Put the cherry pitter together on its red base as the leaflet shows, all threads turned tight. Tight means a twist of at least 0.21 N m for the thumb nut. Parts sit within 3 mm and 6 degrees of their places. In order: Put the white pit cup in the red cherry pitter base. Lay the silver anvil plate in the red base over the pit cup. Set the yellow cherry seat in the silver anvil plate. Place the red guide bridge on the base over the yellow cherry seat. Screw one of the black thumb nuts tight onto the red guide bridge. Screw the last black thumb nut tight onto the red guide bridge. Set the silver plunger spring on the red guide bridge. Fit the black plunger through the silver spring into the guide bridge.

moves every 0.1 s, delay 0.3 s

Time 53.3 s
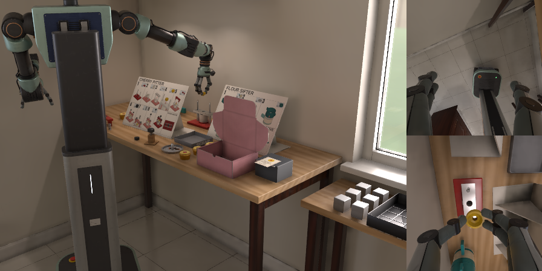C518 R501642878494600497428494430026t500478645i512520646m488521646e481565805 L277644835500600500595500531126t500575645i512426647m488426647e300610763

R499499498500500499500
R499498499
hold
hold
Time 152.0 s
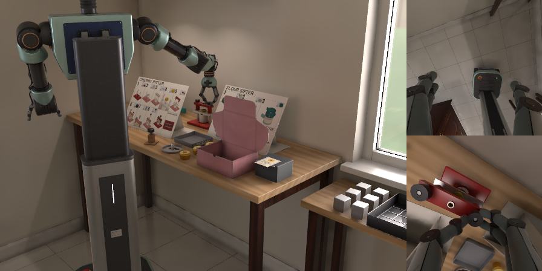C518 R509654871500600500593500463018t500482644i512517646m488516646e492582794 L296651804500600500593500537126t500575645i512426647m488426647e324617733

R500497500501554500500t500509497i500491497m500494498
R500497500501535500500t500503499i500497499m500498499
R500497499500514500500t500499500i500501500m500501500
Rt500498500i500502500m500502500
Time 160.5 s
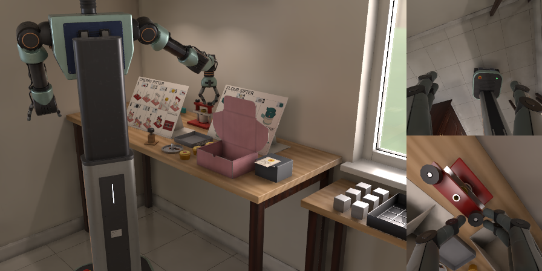C518 R509654871500600500598500518031t500476645i512524647m488523647e493582794 L296651804500600500593500537126t500575645i512426647m488426647e324617733

R501499498500441500500
R501499499500441500500
R500498499500441500500
R500498499500442500500
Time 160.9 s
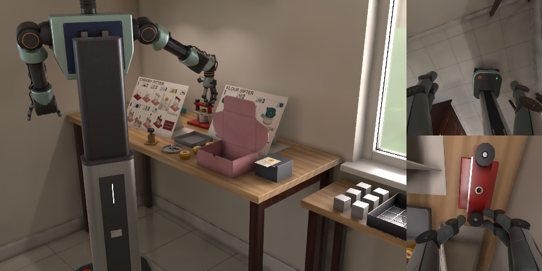C518 R509654871500600500550500586031t500476645i512524647m488523647e493582793 L296651804500600500593500537126t500575645i512426647m488426647e324617733

R500498499500441500500
R500498499500441500500
R500498499500441500500
R500499499500442500500
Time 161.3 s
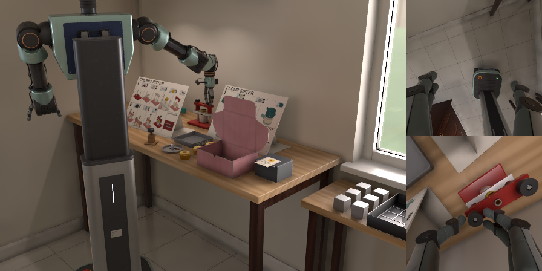C518 R510654871500600500477500597031t500476645i512524647m488523647e493582794 L296651804500600500593500537126t500575645i512426647m488426647e324617733

R500499499500441500500
R499498500501441500500
R498498500501440500500
R499498499500441500500
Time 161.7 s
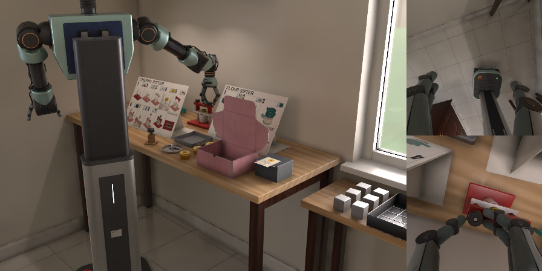C518 R510654871500600500407500536031t500476645i512524647m488523647e492582794 L296651804500600500593500537126t500575645i512426647m488426647e324617733

R499499499500441500500
R498499499500444500500t500503500i500495499m500496500
R498499499500463500500t500504500m500495500
Ri500495500
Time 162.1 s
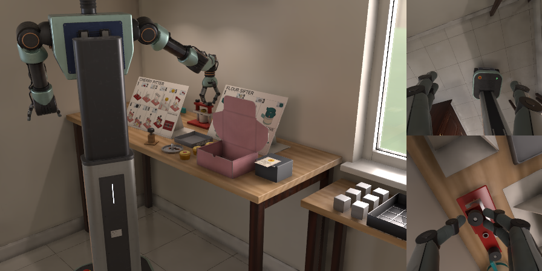C518 R510654872500600500411500454031t500476645i512524647m488523647e492582795 L296651804500600500593500537126t500575645i512426647m488426647e324617733

Rt500504500i500496500m500495500
Rt500499500i500501500m500499500
Rt500505498i500496498m500495498
Rt500513495i500490496m500490496
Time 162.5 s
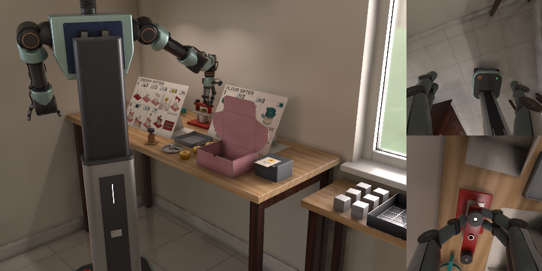C518 R510654872500600500447500415024t500479645i512520646m488520647e491582795 L296651804500600500593500537126t500575645i512426647m488426647e324617733

Rt500517493i500487495m500487495
R500498499501504500500t500513495i500490497m500489496
R500497498500523500500i500489496m500488496
R500497498500545500500
R500498497500556500500t500513495
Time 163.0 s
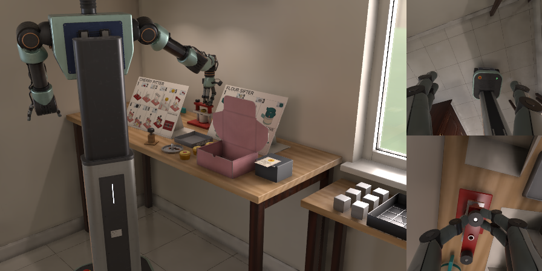C518 R510654872500600500446500416018t500483644i512518646m488517646e491582795 L296651804500600500593500537126t500575645i512426647m488426647e324617733

R500497497500559499500
R500497497500560499500t500515494i500487496m500488496
R500498497500560500500t500516493i500486495m500486495
R499498497500560500500t500517493
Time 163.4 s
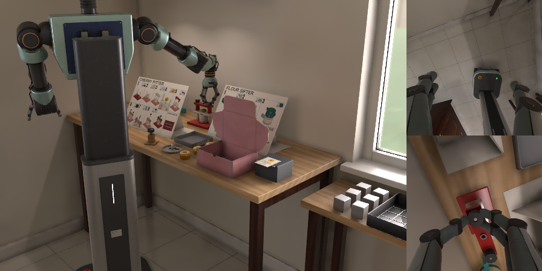C518 R510654872500600500407500464018t500483644i512518645m488516646e492582795 L296651804500600500593500537126t500575645i512426647m488426647e324617733

R499497497500560500500m500487495
R499498497500560500500t500516493
R498498497500559500500i500488496m500488496
R498497497500558500500
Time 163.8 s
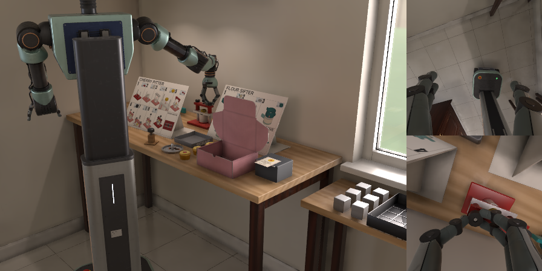C518 R510654871500600500412500548017t500482644i512517646m488516646e492582794 L296651804500600500593500537126t500575645i512426647m488426647e324617733

R498498497500558500500
R497498498500560500500t500515494
R497498498500560500500
R497498498500559500500
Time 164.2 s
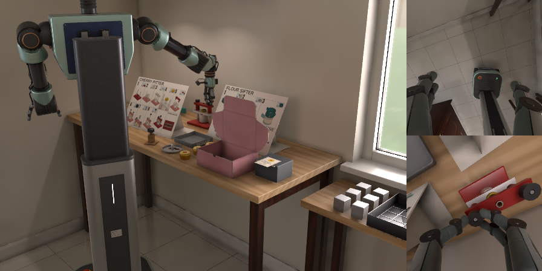C518 R510654871500600500478500598017t500483644i512517646m488516646e493582794 L296651804500600500593500537126t500575645i512426647m488426647e324617733

R497498499500559500500
R497498499500559500500t500514494i500489496m500489496
R498498499500558500500
R498498500500559500500
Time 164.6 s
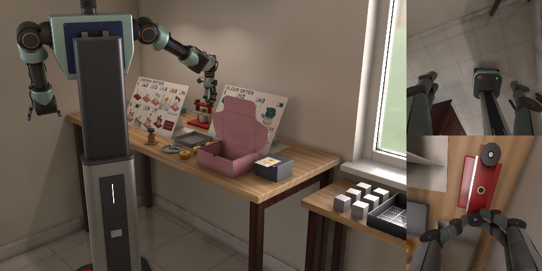C518 R510654871500600500561500579017t500483644i512517646m488516646e493582793 L296651804500600500593500537126t500575645i512426647m488426647e324617733

R498498500500560500500
R498498500500560500500
R499498500500560500500
R499498500500559500500
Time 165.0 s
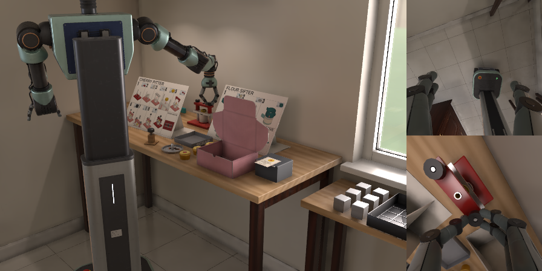C518 R509654871500600500598500517017t500482644i512517646m488516646e492582794 L296651804500600500593500537126t500575645i512426647m488426647e324617733

R499498500500560499500
R500498500500558499500
R500498500500555500500t500510496i500492497m500492497
R500498499501534500500t500503499i500497499m500497499
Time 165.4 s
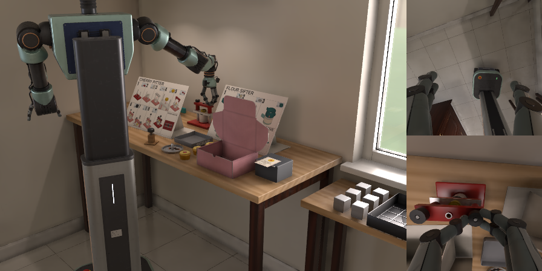C518 R509654871500600500570500428017t500483644i512517646m488516646e492582794 L296651804500600500593500537126t500575645i512426647m488426647e324617733

R500498499501515500500t500499500i500501500m500501500
Rt500498500i500502500m500502500
R499498499t500497500i500503500m500503500
Rt500497500
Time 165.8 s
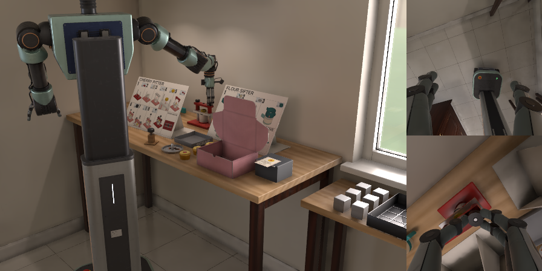C518 R509654872500600500514500401019t500482644i512518646m488517646e491582795 L296651804500600500593500537126t500575645i512426647m488426647e324617733

Rt500498500i500502500
R500498498500496500500m500501500
R499498497500475500500
R499498497500453500500
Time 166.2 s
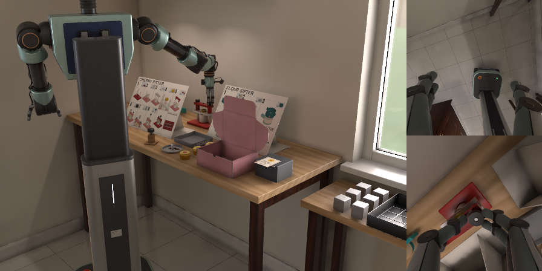C518 R509654872500600501512501401025t500479645i512521646m488520646e492582795 L296651804500600500593500537126t500575645i512426647m488426647e324617733

R498499497500441500500
R499499497500439500500t500499500m500502500
R499499497500439500500t500498501i500501500
R499498497500440500500t500498501m500502500
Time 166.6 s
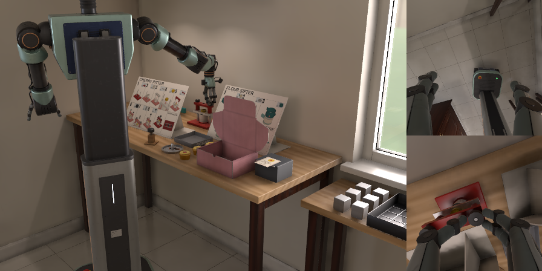C518 R509654872500600500555500416026t500478644i512522646m488521646e492582795 L296651804500600500593500537126t500575645i512426647m488426647e324617733

R499498497501441500500t500498501
R500498497501442500500
R501498497500442500500
R501498497500443500500
